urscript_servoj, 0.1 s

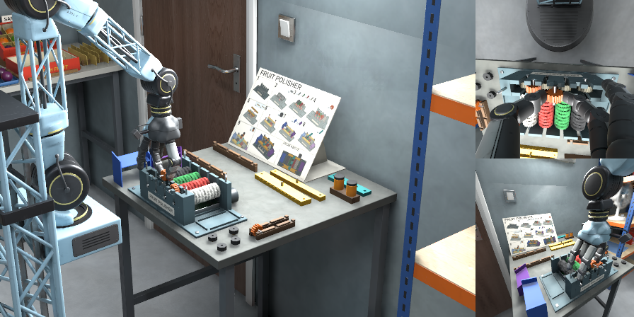R joints 11 -7 13 142 -2 45 -85, 401 3 135, -1 -5 -100, 4 100 -5, 25, tips 0 -25 176, 30 95 176, 0 23 178, -30 95 176. Torso joints 386. Base. Camera -761 -1801 1104, 57 72 -40, 78 -62 0
servoj([0.1902, -0.1152, 0.2236, 2.4700, -0.0316, 0.7912, -1.4776])
rq_move(213)
set_thumb([0.000, -0.025, 0.176])
set_index([0.030, 0.095, 0.176])
set_middle([0.000, 0.023, 0.178])
set_ring([-0.030, 0.095, 0.176])
set_torso([0.386])
set_base([0.000, 0.000, 0.0000])

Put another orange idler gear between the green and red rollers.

servoj([0.1882, -0.0930, 0.2268, 2.4883, -0.0395, 0.7517, -1.4656])
rq_move(238)
set_thumb([0.000, -0.018, 0.173])
set_middle([0.000, 0.011, 0.174])
set_ring([-0.030, 0.094, 0.177])
set_base([0.000, 0.000, 0.0002])
